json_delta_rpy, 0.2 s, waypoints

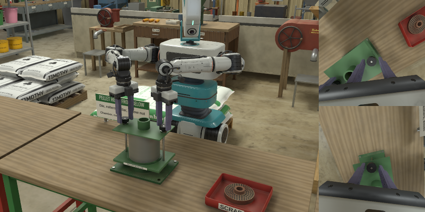R 565 -85 232, 0 0 -100, -95 31 0, 52. L 554 111 238, 0 -1 -100, 41 91 -1, 52. Base. Camera 1768 793 879, -80 -47 -37, -50 87 -1

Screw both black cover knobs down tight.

{"right": {"rotation": {"roll": 0.0, "pitch": 0.0, "yaw": 28.0}}, "left": {"position": {"x": 0.7, "y": -0.7, "z": 0.0}, "rotation": {"roll": 0.0, "pitch": 0.0, "yaw": 28.0}}}
